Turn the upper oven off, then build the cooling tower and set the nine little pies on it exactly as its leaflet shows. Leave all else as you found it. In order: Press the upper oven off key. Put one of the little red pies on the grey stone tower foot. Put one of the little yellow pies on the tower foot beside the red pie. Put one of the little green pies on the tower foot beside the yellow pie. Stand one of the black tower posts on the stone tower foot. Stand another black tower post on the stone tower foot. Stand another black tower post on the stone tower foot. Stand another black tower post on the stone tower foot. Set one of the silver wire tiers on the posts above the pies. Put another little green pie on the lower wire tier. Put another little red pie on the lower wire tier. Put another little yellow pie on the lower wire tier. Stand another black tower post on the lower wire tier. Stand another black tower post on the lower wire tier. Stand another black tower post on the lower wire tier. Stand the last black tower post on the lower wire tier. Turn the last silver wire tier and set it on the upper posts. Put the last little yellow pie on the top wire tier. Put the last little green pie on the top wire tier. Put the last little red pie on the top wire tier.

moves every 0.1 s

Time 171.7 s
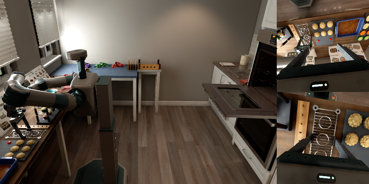C525 R262760599526597500500500400110e280678675 L286679551467594500501501400127e349610477

R501461501
R501447501e497471501
R501437501500498500500e498464501
R501434502500496500500e499462499 Le498500500
R502436504500490499500e500463496
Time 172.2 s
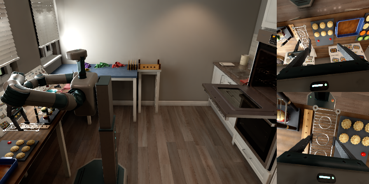C525 R262740599525597500501500400110e279666676 L286678551467594500501501400127e349610477

R503441506500484499500
R504444510500479500500
R505447514500477500500
R507449521500476500500
R509452527500476500500
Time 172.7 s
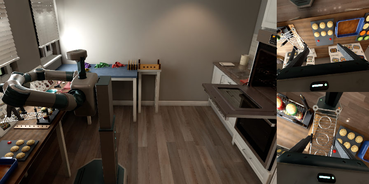C525 R263717603524597507529500404110e280653677 L286678551467594500501501400127e349610477

R510457533500476500500e504470519
R511461537500476500500e506465523
R513467542500477500500e508462528
R515472545500477499500e511462533
R516477548500477499500e511471537
